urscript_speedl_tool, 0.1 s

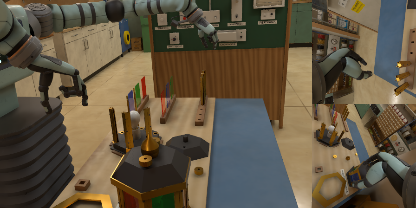R -198 202 570, 0 100 0, 91 0 41, 40, tips 13 3 104, 13 75 105, 5 37 62. L 196 219 1178, 19 92 33, -73 -9 68, 12, tips 12 -22 105, 13 -57 106, 5 -36 62. Base. Camera 491, -3 35 94, 100 8 0

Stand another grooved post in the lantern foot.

speedl(in_tool([0.000, 0.000, 0.000, 0.00, 0.00, 0.00]), a=5) # right
rq_move(127) # right
set_thumb([0.000, 0.000, 0.000]) # right
set_index([0.000, 0.000, 0.000]) # right
set_middle([0.000, 0.000, 0.000]) # right
speedl(in_tool([0.029, 0.060, -0.018, 0.15, 0.77, -0.05]), a=5) # left
rq_move(216) # left
set_thumb([0.000, 0.000, 0.000]) # left
set_index([0.000, 0.000, 0.000]) # left
set_middle([0.000, 0.000, 0.000]) # left
set_base([0.000, 0.000, 0.00])
